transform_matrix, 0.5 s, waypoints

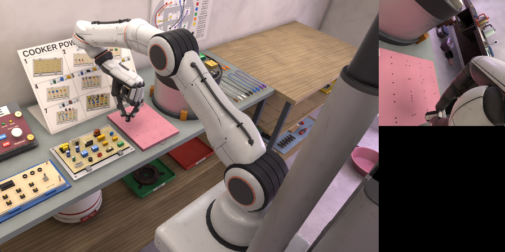R 609 -38 79, -30 22 -93, -69 -72 6, 1, tips 22 51 176, 23 84 178, 10 63 89, -14 60 80, -31 59 72. Base. Camera -111 488 780, 49 -60 -64, -69 -71 15
matrix: 0.653 -0.695 -0.302 0.609 -0.661 -0.717 0.221 -0.038 -0.370 0.056 -0.927 0.079; gripper: 0.001; thumb: 0.022 0.051 0.176; index: 0.023 0.084 0.178; middle: 0.010 0.063 0.089; ring: -0.014 0.060 0.080; little: -0.031 0.059 0.072
base: 0.000 0.000 0.000

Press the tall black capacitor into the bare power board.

matrix: 0.898 -0.221 -0.380 0.619 -0.228 -0.973 0.027 0.020 -0.376 0.062 -0.925 0.088; gripper: 0.000; thumb: 0.024 0.065 0.171; index: 0.025 0.070 0.174; middle: 0.009 0.063 0.089; ring: -0.015 0.061 0.079; little: -0.030 0.059 0.072
